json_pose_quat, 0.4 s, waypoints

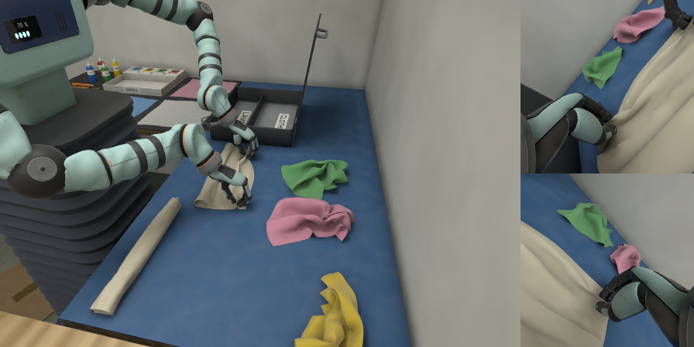R 449 40 11, 2 0 -100, 100 5 2, 7, tips 13 32 103, 18 50 104, 3 54 104. L 408 260 12, 1 0 -100, -100 -3 -1, 0, tips 14 -37 102, 18 -49 104, 4 -49 104. Base. Camera 662 -528 527, -21 79 -58, 97 25 0
{"right": {"position": [0.449, 0.040, 0.011], "rotation": [0.008, 0.688, 0.726, 0.010], "gripper": 0.007, "thumb": [0.013, 0.032, 0.103], "index": [0.018, 0.050, 0.104], "middle": [0.003, 0.054, 0.104]}, "left": {"position": [0.408, 0.260, 0.012], "rotation": [0.004, -0.719, 0.695, -0.004], "gripper": 0.000, "thumb": [0.014, -0.037, 0.102], "index": [0.018, -0.049, 0.104], "middle": [0.004, -0.049, 0.104]}, "base": [0.000, 0.000, 0.000]}

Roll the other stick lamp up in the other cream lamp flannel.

{"right": {"position": [0.449, 0.040, 0.010], "rotation": [0.007, 0.688, 0.725, 0.009], "gripper": 0.001, "thumb": [0.014, 0.038, 0.101], "index": [0.018, 0.046, 0.103], "middle": [0.003, 0.051, 0.104]}, "left": {"position": [0.408, 0.260, 0.011], "rotation": [0.003, -0.719, 0.695, -0.003], "thumb": [0.014, -0.043, 0.100], "index": [0.018, -0.044, 0.102], "middle": [0.004, -0.048, 0.103]}}
